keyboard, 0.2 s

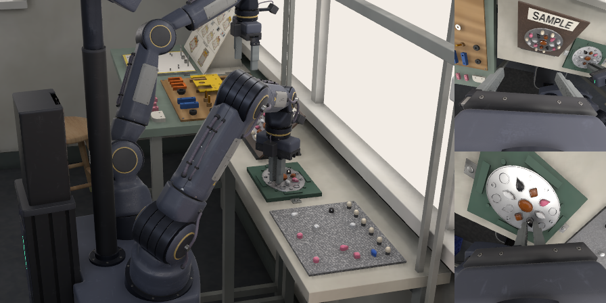R 136 828 1677, 0 100 -1, 78 0 -62, 11. L 59 598 1989, 0 100 0, 37 0 -93, 110. Base. Camera 857, 0 41 91, 100 -1 0

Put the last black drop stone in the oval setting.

R> d1 f4 x11
